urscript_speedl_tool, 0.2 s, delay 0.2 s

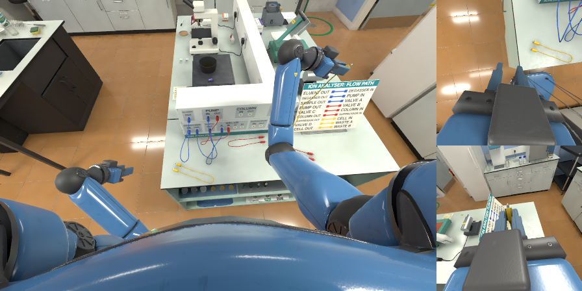R 428 357 515, 94 31 12, 13 -1 -99, 14. L -386 644 256, 11 87 49, 97 0 -22, 30. Base. Camera 1669, 0 87 50, 100 0 0

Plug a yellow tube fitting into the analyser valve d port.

speedl(in_tool([0.074, -0.001, -0.021, 0.00, 0.00, 0.00]), a=5) # right
rq_move(255) # right
speedl(in_tool([0.000, 0.000, 0.000, 0.00, 0.00, 0.00]), a=5) # left
rq_move(175) # left
set_base([0.000, 0.000, 0.00])
